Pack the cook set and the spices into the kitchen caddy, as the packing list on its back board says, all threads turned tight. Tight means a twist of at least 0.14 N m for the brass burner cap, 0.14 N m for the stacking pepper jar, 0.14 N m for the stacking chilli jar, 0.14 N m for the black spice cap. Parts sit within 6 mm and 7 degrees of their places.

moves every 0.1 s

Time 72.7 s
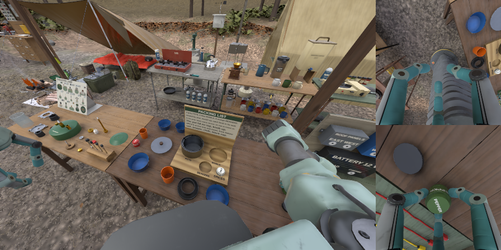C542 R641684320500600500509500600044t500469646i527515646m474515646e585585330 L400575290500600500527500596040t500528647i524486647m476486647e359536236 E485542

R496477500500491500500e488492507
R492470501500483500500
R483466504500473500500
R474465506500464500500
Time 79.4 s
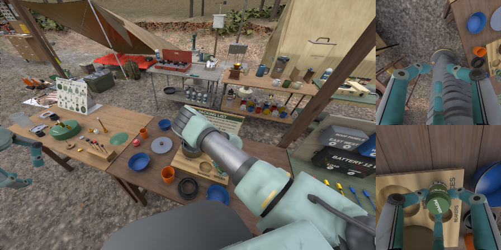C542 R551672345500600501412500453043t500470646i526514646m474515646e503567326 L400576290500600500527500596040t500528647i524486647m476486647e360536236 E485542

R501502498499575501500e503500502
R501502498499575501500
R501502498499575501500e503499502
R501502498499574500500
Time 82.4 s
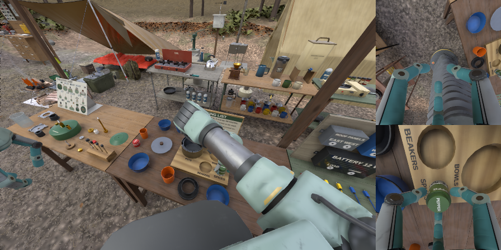C542 R551672345500600500578500563052t500466647i529517647m471517647e505563327 L400576290500600500527500596040t500528647i524486647m476486647e360536236 E485542

R501499499500456501500t500511500i490494500m510494500
R501499499500469501500t500504498i495497498m505497498
R502500499500483500500t500508496i489493494m512493494
Rt500514494i482489491m519489491
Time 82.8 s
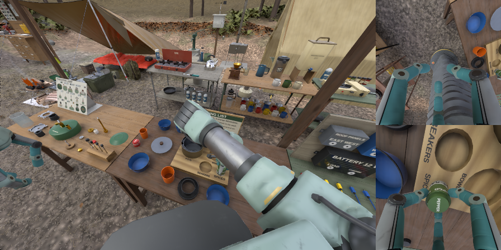C542 R551671345500600500552500585044t500470646i526515646m474515646e505563327 L400575290500600500527500596040t500528647i524486647m476486647e360536236 E485542

R501501499501500500500t500515494m519489491
R501502499501507500500
R501502499500515501500m518489492
R501502499500527501500
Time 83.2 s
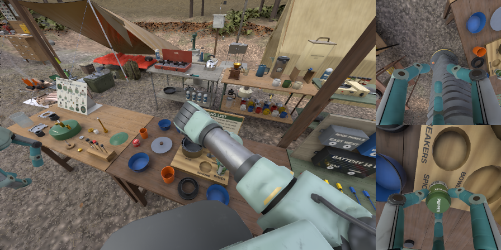C542 R551672346500600500560500580043t500470646i526515646m474515646e505564327 L400575290500600500527500596040t500528647i524486647m476486647e360536236 E485542

R501502499500537501500t500514495e504502502
R501502499500544500500
R501502499499544500500
R501502499500532500500
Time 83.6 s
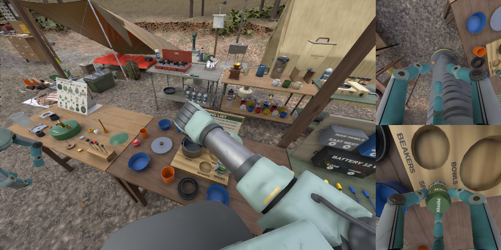C542 R551672346500600500588500548043t500470646i526515646m474515646e505564327 L400576290500600500527500596040t500528647i524486647m476486647e360536236 E485542

R501502499500518500500
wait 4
R501501499t500507498i491495497m509494497
R501499499t500501500i499500500m501500500
Rt500499500i501501500m499501500
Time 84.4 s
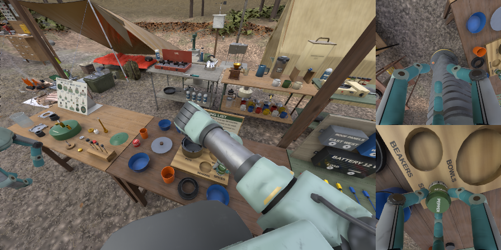C542 R551672346500600500594500534045t500469646i526515646m474516646e505564327 L400576290500600500527500596040t500528647i524486647m476486647e360536236 E485542

Rt500498500i502501500m498501500
R501499499t500496500i503502500m497501500
R501498498500499500500i503502500m497501500
R501497498500493500500i503502500m498501500e501497501
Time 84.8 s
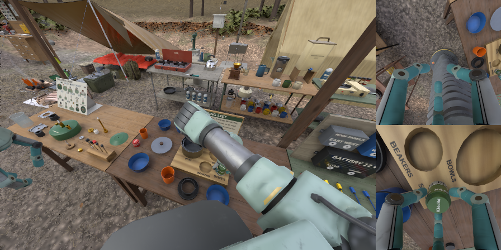C542 R551672345500600500594500534052t500465646i529517646m471517646e505564327 L400576290500600500527500596040t500528647i524486647m476486647e360536236 E485542

R501497499500485500500t500498500m498501500
R501498499500473501500
R501499499500463500500t500504500i496498500m503498500
R501499499500456500500t500512500i490494500m510494500e502501501
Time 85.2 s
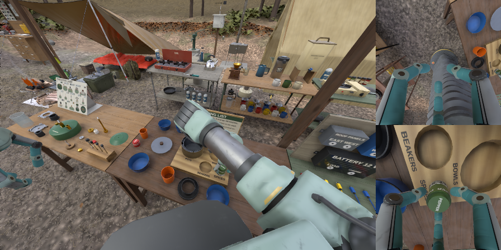C542 R551671345500600500585500553056t500464646i531518646m469518646e505563327 L400576290500600500527500596040t500528647i524486647m476486647e360536236 E485542

R501500499500456500500
R501499499500468500500t500502499i496497499m504498499
R501500499t500507497i489493495m511494495
R501501499t500513494i482489491m518490491
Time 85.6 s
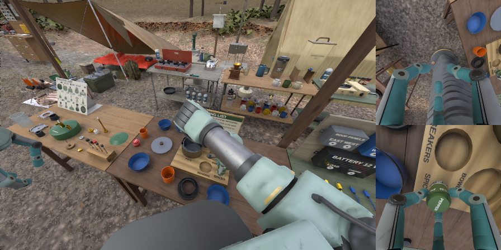C542 R551671345500600500552500585045t500470647i527515647m473515647e505563327 L400576290500600500527500596040t500528647i524486647m476486647e360536236 E485542

R501501500500500501500t500514494i481490491
R501502499500507501500i482491492
R501503499500515500500
R501503499500527500500
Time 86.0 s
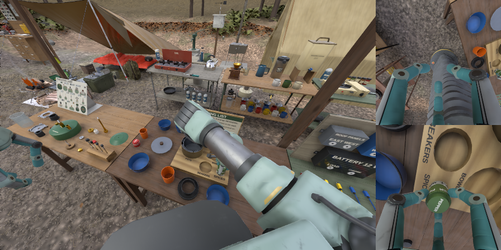C542 R551672345500600500557500582043t500470646i526514646m474515646e505564327 L400576290500600500527500596040t500528647i524486647m476486647e360536236 E485542

R501503499500537500500m517490493e502502501
R501503499500545500500
R501502499500545500500
R501502499500533500500
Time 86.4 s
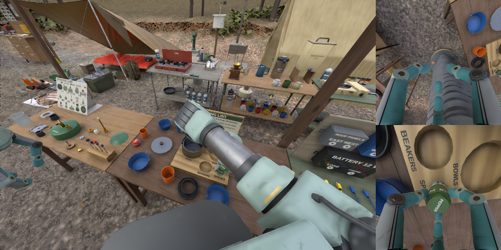C542 R551672346500600500584500554043t500470646i526514646m474515646e505563328 L400576290500600500527500596040t500528647i524486647m476486647e360536236 E485542

hold
hold
hold
hold
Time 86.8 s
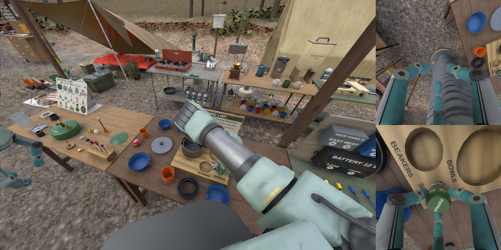C542 R551672346500600500594500535043t500470646i526514646m474515646e505564327 L400576290500600500527500596040t500528647i524486647m476486647e360536236 E485542

R501501499t500510497i487493495m513493495
R501499499t500503499i495498499m505497499
Rt500499500i501500500m499500500
Rt500498500i502501500m498501500
R501499499t500497500i502501500m498502500
R501498499500499501500t500497500i503502500m498502500
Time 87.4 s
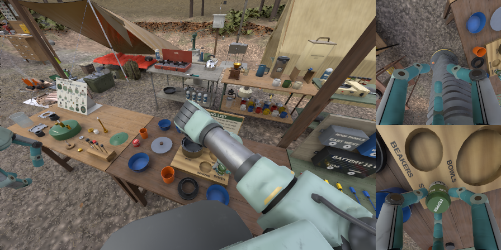C542 R551672345500600500594500534050t500467646i528516646m471516646e505563327 L400576290500600500527500596040t500528647i524486647m476486647e360536236 E485542

R501498499500493501500i502501500
R501498499500486500500i503502500m498501500
R501499499500473500500t500498500e500500500
R501499499500463500500t500503501i497499501m503498501
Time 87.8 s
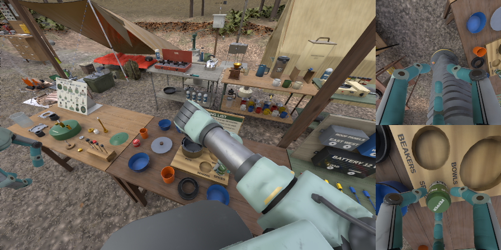C542 R551672345500600500585500553055t500464646i531518646m469518646e505563327 L400576290500600500527500596040t500528647i524486647m476486647e360536236 E485542

R501499499500456500500t500510501i490495501m509495501
R501499499501456500500t500511500m510495500e500500500
R501499499501468500500t500502499i496497498m505497498
R501499499500483500500t500507496i489493494m512493494
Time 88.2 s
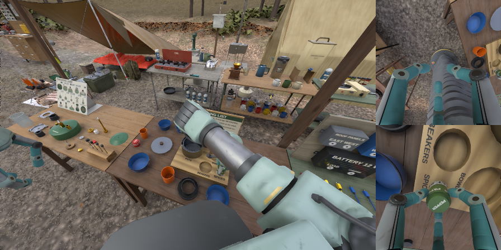C542 R551672345500600500553500585045t500469647i527515647m473516647e505563327 L400576290500600500527500596040t500528647i524486647m476486647e360536236 E485542

R502501499t500513494i482489491m519489491
R501501499t500515494
R501502499500506500500t500514495i482491492
R501502499500515501500m518489492
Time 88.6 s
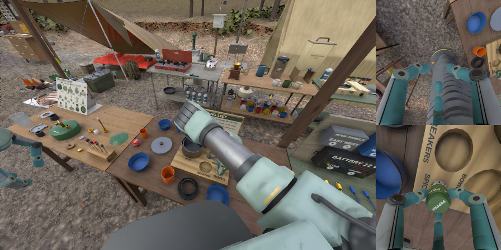C542 R551672345500600500552500585043t500470646i526514646m474515646e505564327 L400576290500600500527500596040t500528647i524486647m476486647e360536236 E485542

R501503499500528501500
R501502499500538501500
R501502499500545500500e502502501
R501502499500545500500
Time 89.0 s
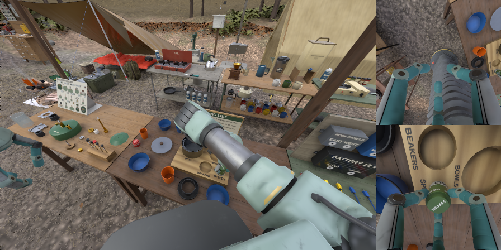C542 R551672346500600500584500554043t500470646i526514646m474515646e505564327 L400576290500600500527500596040t500528647i524486647m476486647e360536236 E485542

R501502499500533500500
R501502498500518500500
hold
hold
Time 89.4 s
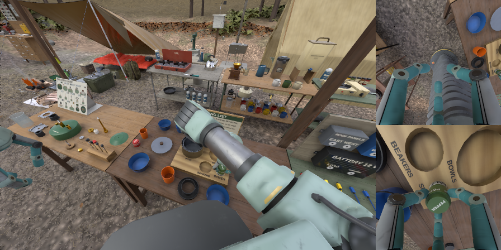C542 R551672346500600500594500535043t500470646i526514646m474515646e506563328 L400576290500600500527500596040t500528647i524486647m476486647e360536236 E485542

hold
R501501499t500510497i487493495m513491495
R501499499t500503499i495498499m505497499
Rt500499500i501500500m499500500
Rt500498500i502501500m498501500
R501499499t500497500i502501500m498501500
R501498498500499500500t500496500i503502500m497502500
R501497498500494500500t500497500
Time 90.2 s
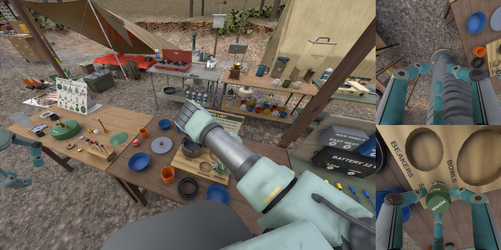C542 R551672345500600500594500535052t500465646i529516646m470517646e505563327 L400576290500600500527500596040t500528647i524486647m476486647e360536236 E485542

R501498499500486500500i503502500
R501498499500473500500m498501500e502500501
R501499499500462501500t500503500i496498500m503498500
R501499500501455501500t500511500i490495500m510494500
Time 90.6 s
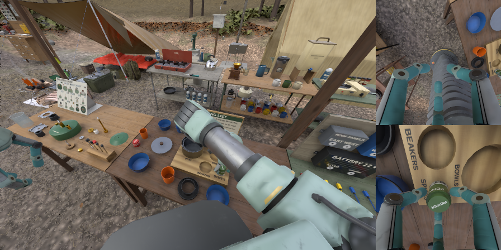C542 R551672345500600500577501564051t500466646i529516646m470517646e505563327 L400576290500600500527500596040t500528647i524486647m476486647e360536236 E485542

R501499500501455500500i490495500
R501499499500467500500t500501500i497499499m503499499
Rt500505497i491494495m510495495
R501501499t500511495i484490492m517490492
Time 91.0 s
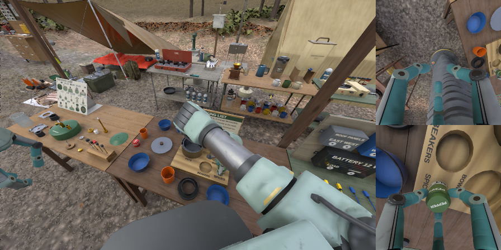C542 R551672345500600500551500586045t500469646i526515646m473515647e505564327 L400576290500600500527500596040t500528647i524486647m476486647e360536236 E485542

R502502499500500500500t500514495i482489492m518490492
R501502499501507500500e503500502
R501503499501515500500i483491493
R501503499500528500500
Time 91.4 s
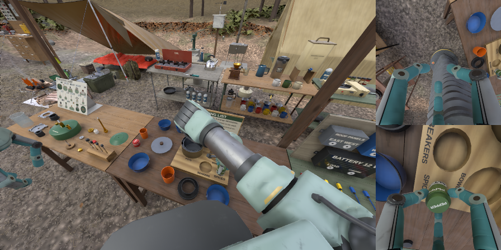C542 R551672346500600500558500581043t500470646i526514646m474515646e505563327 L400575290500600500527500596040t500528647i524486647m476486647e360536236 E485542

R501503499500538500500
R501503499500546500500
R501503499500546500500e502501501
R501503499500534501500
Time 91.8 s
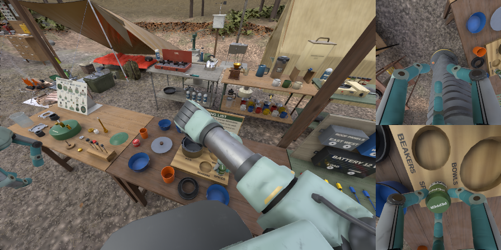C542 R551672346500600500590500543043t500470646i526514646m474515646e505563328 L400575290500600500527500596040t500528647i524486647m476486647e360536236 E485542

hold
hold
R501502499500502500500
hold
Rm516489493
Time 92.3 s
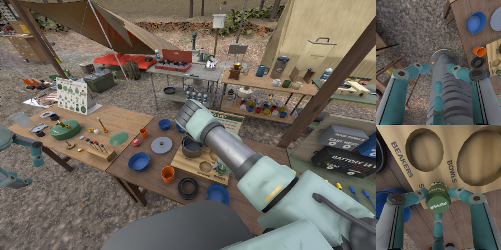C542 R551672346499600500594501535043t500470646i526514646m474515646e506563328 L400576290500600500527500596040t500528647i524486647m476486647e360536236 E485542

Rt500507498i491495497m508494497
R501500499t500501500i500499500m501500500
R501499499t500498500i501501500m499501500
Rt500497500i502501500m498501500
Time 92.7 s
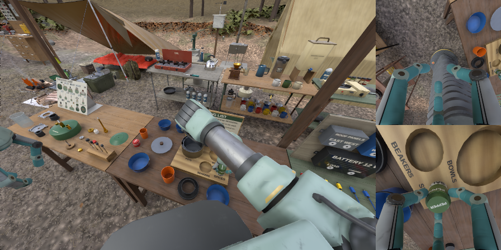C542 R551672346499600500594500535047t500468646i527515646m472516646e506563328 L400576290500600500527500596040t500528647i524486647m476486647e360536236 E485542

R501499499t500496500i503502500m497502500
R501498499
R501497498500497500500i503502500
R501498499500490500500t500499500m498501500
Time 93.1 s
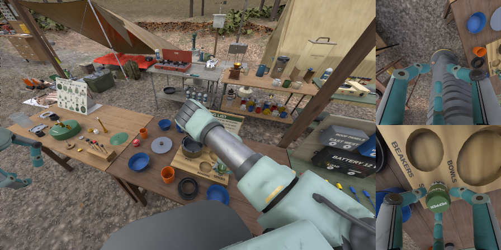C542 R551672345500600500594500535053t500465646i530517646m470518646e506562327 L400576290500600500527500596040t500528647i524486647m476486647e360536236 E485542

R501498499500479500500
R501499499500467500500t500499500
R501499499500458500500t500507501i493496501m507496501
R501500499500453500500t500511501i490495501m509494501e500501500
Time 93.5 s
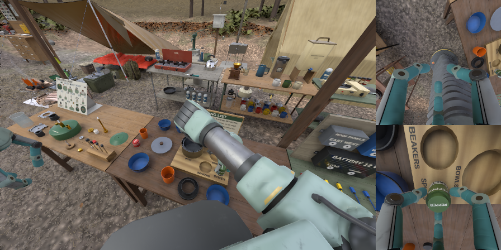C542 R551672345500600500577500564053t500465646i530517646m470518646e505563327 L400576290500600500527500596040t500528647i524486647m476486647e360536236 E485542

R501499499500460500500t500511500i491495500m509494500
Rt500503498i495497498m505497498
R501500499500490500500t500508496i489492494m513493494
R501501499t500514493i482488490m520489490
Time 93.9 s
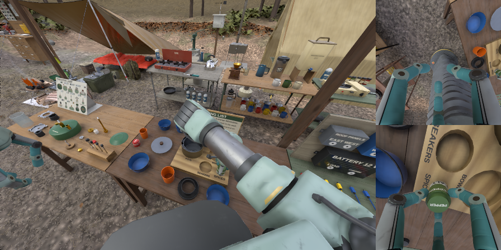C542 R551671345500600500551500586045t500469647i526515647m473515647e505563327 L400575290500600500527500596040t500528647i524486647m476486647e360536236 E485542

R501502499500503500500m519490491
R501503499500510501500i482490492m518490492
R501503499500521501500t500514495m517490492
R501503499500533500500
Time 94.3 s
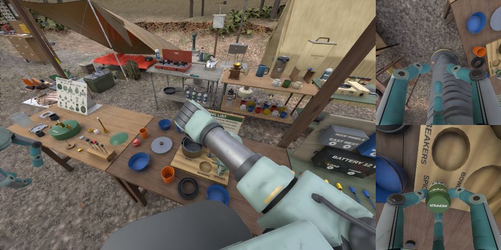C542 R551672346500600500559500581043t500470646i526514646m474515646e505563327 L400575290500600500527500596040t500528647i524486647m476486647e360536236 E485542

R501502499500542500500e502501501
R501502499500547500500
R501502499500541500500
R501502499500526500500
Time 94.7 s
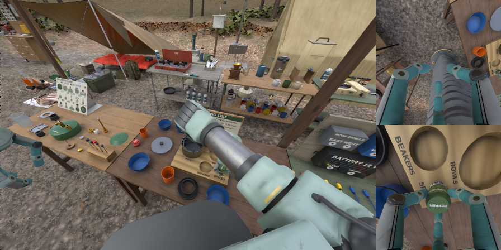C542 R551672346500600500592500540043t500470646i526514646m474515646e506563328 L400576290500600500527500596040t500528647i524486647m476486647e360536236 E485542

hold
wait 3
R501501499t500507498i491495497m509494497
R501499499t500501500i499500500m501500500
Rt500499500i501501500m499501500
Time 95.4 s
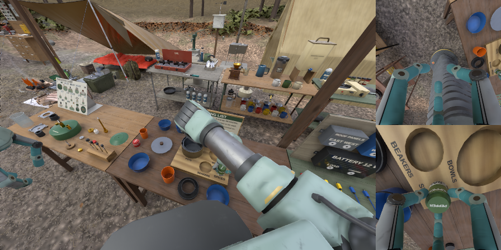C542 R551672346500600500594500535045t500469646i526514646m473515646e505563328 L400576290500600500527500596040t500528647i524486647m476486647e360536236 E485542

Rt500497500i502501500m498501500
R501499499t500496500i503501500m497501500
R501498499500499500500i503501500m498501500
R501497498500493500500i503502500m498501500
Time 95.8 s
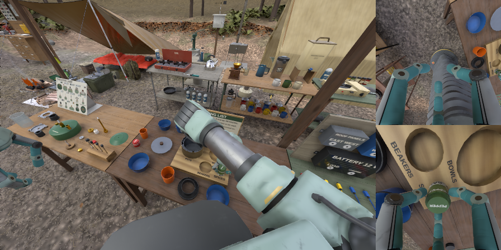C542 R551672345500600500594500535052t500465646i529516646m470517646e505563327 L400576290500600500527500596040t500528647i524486647m476486647e360536236 E485542

R501497499500485500500t500499500m498501500
R501498499500473501500t500499500i502502500e501498501
R501499499500462501500t500503500i497499500m503498500
R501500499500455500500t500511500i490495500m510495500
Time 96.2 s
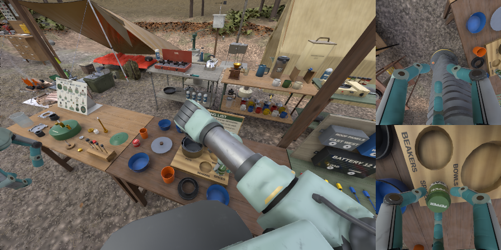C542 R551671345500600500581501559054t500465646i531517646m469517646e505563327 L400575290500600500527500596040t500528647i524486647m476486647e360536236 E485542

R501499499501455500500t500511500m510495500
R501499499501468500500t500501499i498499499m502499499e500500500
Rt500505497i492495496m509494496
R502501499t500511495i484490492m516490492
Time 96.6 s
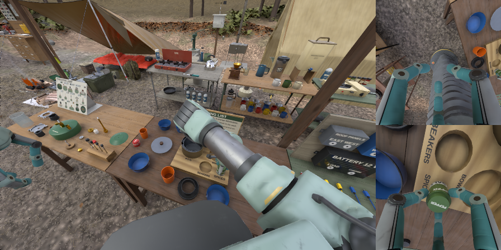C542 R551671345500600500551500586045t500469646i527515646m473515646e505563327 L400575290500600500527500596040t500528647i524486647m476486647e360535236 E485542

R501501499t500513495i483490492m518490492
R501502499500506500500
R501503499500515500500
R501503499500528500500m517490493
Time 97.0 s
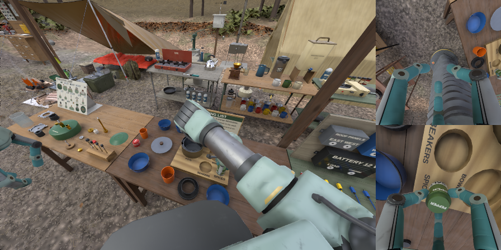C542 R551672345500600500555500583043t500470645i526514645m474515646e505563327 L400575290500600500527500596040t500528647i524486647m476486647e360536236 E485542

R501503499500539501500
R501502499499545501500e502502501
R501502499499545501500
R501502499500533500500e502501501
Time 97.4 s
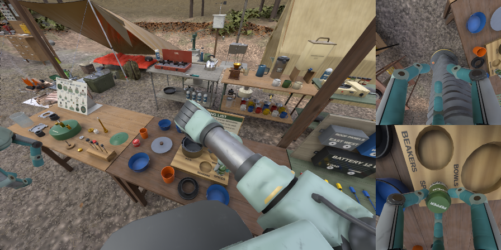C542 R551672346499600500584500554043t500470645i526514645m474515646e506563328 L400575290500600500527500596040t500528647i524486647m476486647e360536236 E485542

hold
R501502498500507500500
Ri484492494m516489493
hold
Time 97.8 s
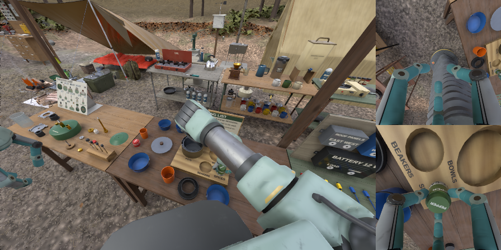C542 R551672346500600500594500535043t500470645i526514645m474515645e506563328 L400576290500600500527500596040t500528647i524486647m476486647e360536236 E485542

R501502499
hold
Rt500506498i492496497m509495497
R501500499t500501500i500499500m501500500
R501499499t500499500i501501500m499501500
Rt500497500i502501500m498501500
R501499499t500497500i502501500m498501500
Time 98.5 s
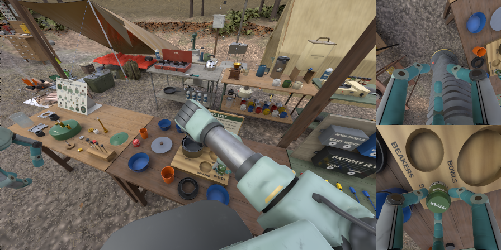C542 R551672345500600500594500535048t500468646i528516645m472516646e506563328 L400576290500600500527500596040t500528647i524486647m476486647e360536236 E485542

R501498499i502501500m498501500
R501497498500497500500
R501497499500490500500t500498500i502501500m498501500
R501498499500480500500t500498501i502502501
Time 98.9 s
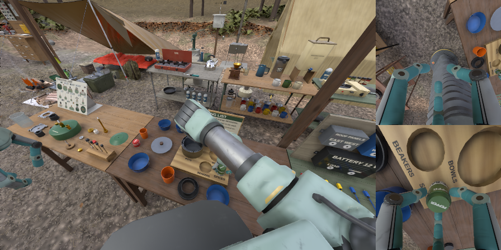C542 R551672345500600500592500538052t500466646i530517645m470517646e505562327 L400576290500600500527500596040t500528647i524486647m476486647e360536236 E485542

R501499499501470500500t500498501m498501501
R501500499501463500500t500507501i494497501m507496501e500501500
R501500499500459500500t500511500i490494500m510495500
R501499499500465500500t500503500i498499500m502499500
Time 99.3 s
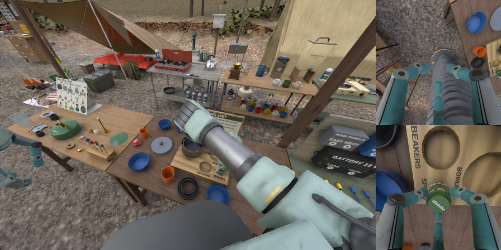C542 R551672345500600500575500566048t500468647i528516647m472516647e505563327 L400576290500600500527500596040t500528647i524486647m476486647e360536236 E485542

R501499499500478500500t500503498i494496497m506497497
Rt500509496i487492494m514492494
R501500499t500515494i481489491m519489491
R501501499500503501500i482490492
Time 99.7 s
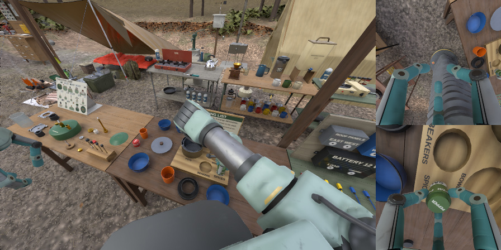C542 R551672345500600500556500583044t500470646i526515646m474515646e505563327 L400575290500600500527500596040t500528647i524486647m476486647e360536236 E485542

R501502499500510501500m518490493
R501503499500520500500i482491493
R501502499500531500500e502502501
R501502499500538500500
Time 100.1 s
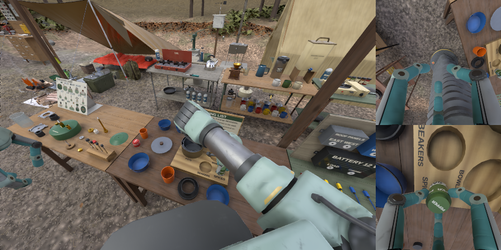C542 R551672345500600500567500574043t500471646i526515646m474515646e505563327 L400575290500600500527500596040t500528647i524486647m476486647e360536236 E485542

R501502499500542500500
R501502499500535500500
R501502499500522500500
hold
